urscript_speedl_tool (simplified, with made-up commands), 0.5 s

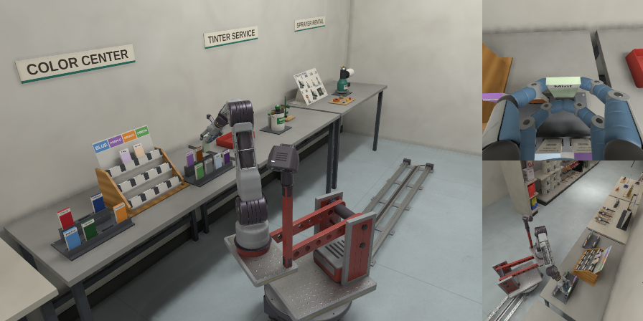R -241 724 1933, -54 73 42, 63 1 78, 43, tips 18 -28 146, 18 31 146, -18 5 140, -18 -5 140. Base. Camera 903, -2 41 91, 100 6 0

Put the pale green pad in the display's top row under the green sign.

speedl(in_tool([0.136, -0.162, -0.035, -0.01, -0.15, 0.00]), a=5)
rq_move(198)
set_thumb([0.000, 0.000, 0.000])
set_index([0.000, 0.000, 0.000])
set_middle([0.000, 0.000, 0.000])
set_ring([0.000, 0.000, 0.000])
set_base([0.000, 0.000, 0.000])
